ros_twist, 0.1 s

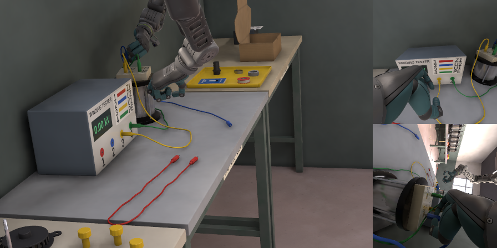R 385 -115 984, 62 61 -49, -70 71 2, 1, tips 17 35 106, 18 57 108, 7 45 63, -10 43 56. L 132 201 944, 14 -45 -88, -96 -29 -1, 12, tips 18 -27 107, 17 -66 108, 7 -44 74, -10 -40 66. Base. Camera -438 1814 1422, 29 -90 -31, -96 -28 -9

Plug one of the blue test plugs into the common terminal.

right_twist: {linear: {x: 0.000, y: 0.000, z: 0.000}, angular: {x: 0.00, y: 0.00, z: 0.00}}
right_gripper: {position: 0.000}
right_thumb: {thumb_x: 0.004, thumb_y: 0.011, thumb_z: -0.005}
right_index: {index_x: 0.008, index_y: -0.010, index_z: -0.005}
right_middle: {middle_x: 0.000, middle_y: 0.000, middle_z: 0.000}
right_ring: {ring_x: 0.000, ring_y: 0.000, ring_z: 0.000}
left_twist: {linear: {x: 0.000, y: 0.000, z: 0.000}, angular: {x: 0.00, y: 0.00, z: 0.00}}
left_gripper: {position: 0.012}
left_thumb: {thumb_x: 0.000, thumb_y: 0.000, thumb_z: 0.000}
left_index: {index_x: 0.000, index_y: 0.000, index_z: 0.000}
left_middle: {middle_x: 0.000, middle_y: 0.000, middle_z: 0.000}
left_ring: {ring_x: 0.000, ring_y: 0.000, ring_z: 0.000}
cmd_vel: {linear: {x: 0.000, y: 0.000}, angular: {z: 0.00}}
